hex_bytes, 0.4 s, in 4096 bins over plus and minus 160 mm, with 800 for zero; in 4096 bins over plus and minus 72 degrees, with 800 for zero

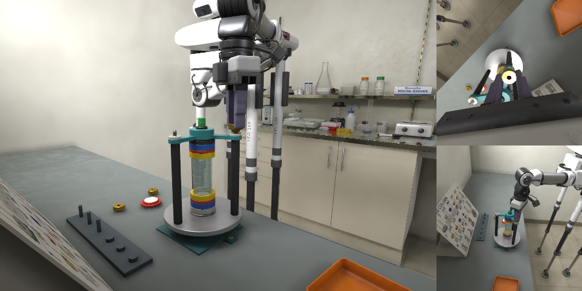R 35 58 515, 0 100 0, 34 0 -94, 26. Base. Camera 302, 0 20 98, 100 0 0

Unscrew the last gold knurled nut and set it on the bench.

8037F57FF7FD808682D48800800800
